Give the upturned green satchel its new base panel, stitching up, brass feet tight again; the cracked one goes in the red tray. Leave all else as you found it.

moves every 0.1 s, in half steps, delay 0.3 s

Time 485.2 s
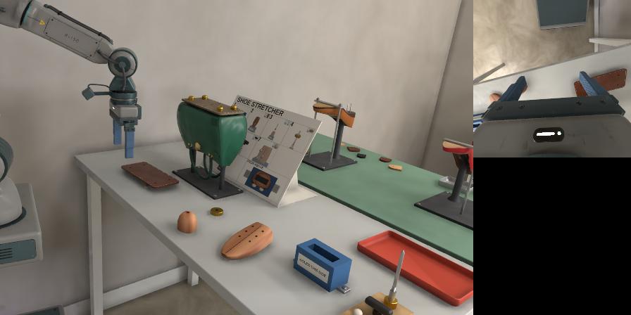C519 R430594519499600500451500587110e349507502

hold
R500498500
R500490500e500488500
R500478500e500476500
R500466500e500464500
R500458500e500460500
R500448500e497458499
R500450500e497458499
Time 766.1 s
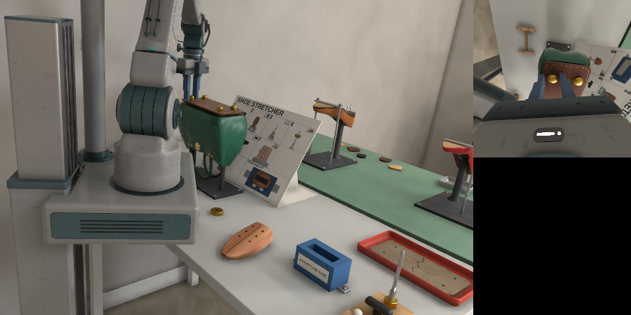C519 R466569594500600500556500583030e460470516

R500500500499378498500
R500500500500378500500
R502500499498378501500
R502500499498378501500
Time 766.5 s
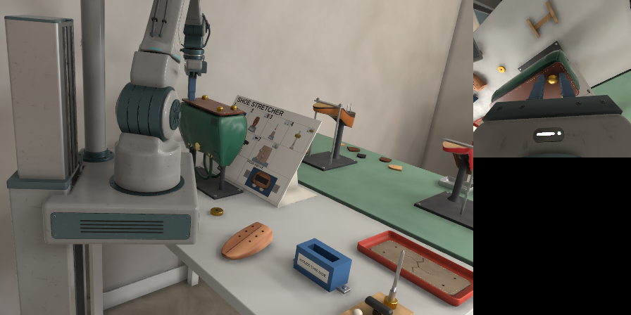C519 R466570594500600500482500598030e465470516

R500500500500378500500
R499500498499378498500
R499500498499378498500
R500500500500378500500
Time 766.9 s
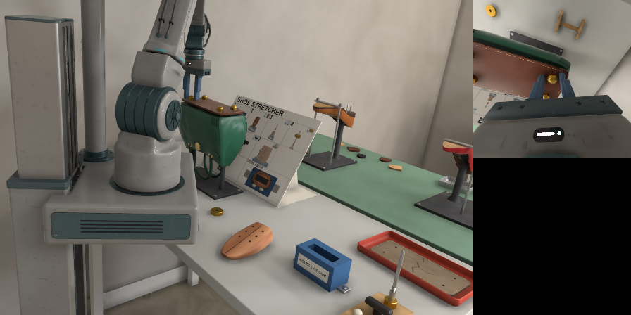C519 R466570594500600500412500547030e471471516

R500500500500378500500e524506501
R500500500499378498500
R500500500499378498500
R500500500497378499500
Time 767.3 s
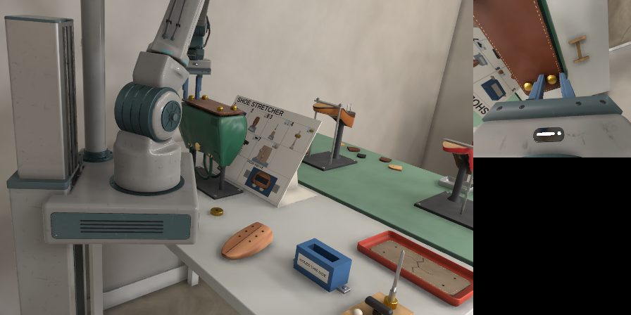C519 R466570594500600500413500451030e477472515

R502500499498378501500
R500500500500378500500
R500500500500378500500
R499500498499378498500
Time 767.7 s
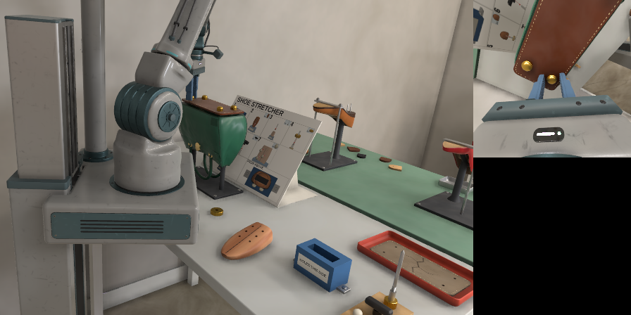C519 R466570594500600499485500401030e483474516

R500502500500378500500
R500500500498378501500
R500500500498386501500
R500500500500428500500
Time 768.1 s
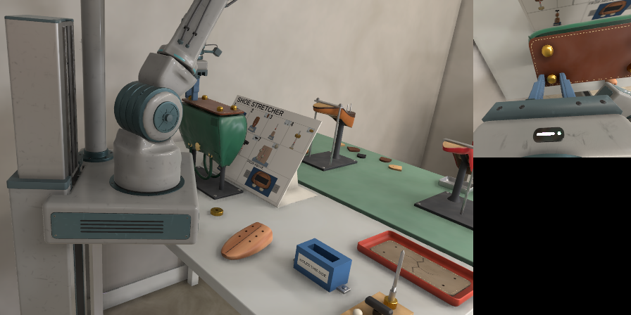C519 R466570594500600500568500426030e491477516

hold
R499500498500496500500
R500500500
hold
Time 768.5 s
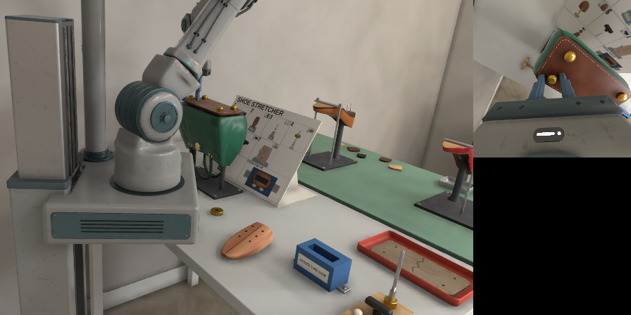C519 R466570594500600500598500481030e499482517

R500500500500510500470
R499500498500550500500
R499500498502594499500
R499500498502618499500
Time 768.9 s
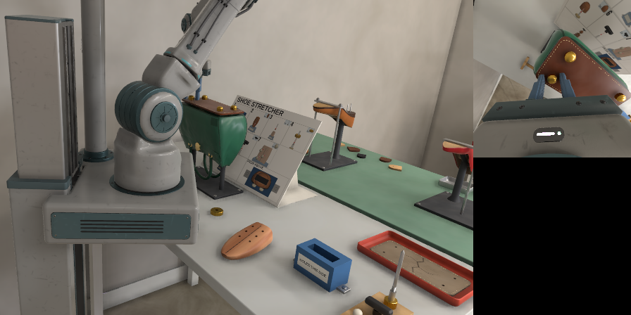C519 R466570594500600500598500483029e499482518

R499500498500622500500
R499500498500622500500
R499498498500622500500
R499498498501622502500
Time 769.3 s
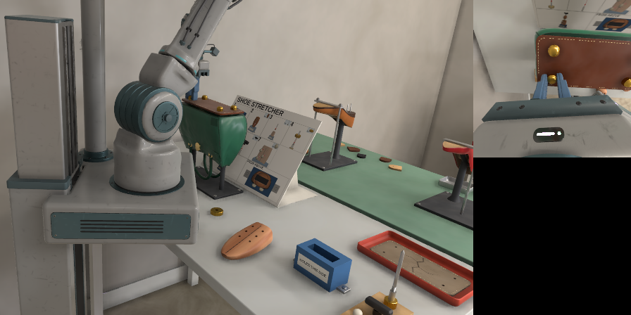C519 R466570594500600500566500425019e493478517

R499498498503622501500
R499498498502622499500
R499498498500622500500
R499498498500622500500
